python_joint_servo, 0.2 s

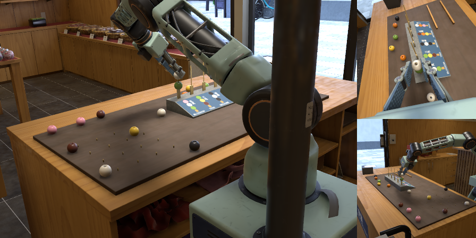R joints -9 56 -39 56 -11 63 81, 680 -279 152, 3 -68 -73, -100 -4 -1, 27. Torso joints 300. Base. Camera -352 532 468, 74 -58 -35, -63 -77 -5
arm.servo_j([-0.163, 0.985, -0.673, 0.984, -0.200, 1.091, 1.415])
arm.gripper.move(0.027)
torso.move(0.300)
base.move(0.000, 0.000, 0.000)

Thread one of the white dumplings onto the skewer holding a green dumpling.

arm.servo_j([-0.164, 0.992, -0.672, 0.994, -0.198, 1.078, 1.422])
arm.gripper.move(0.022)
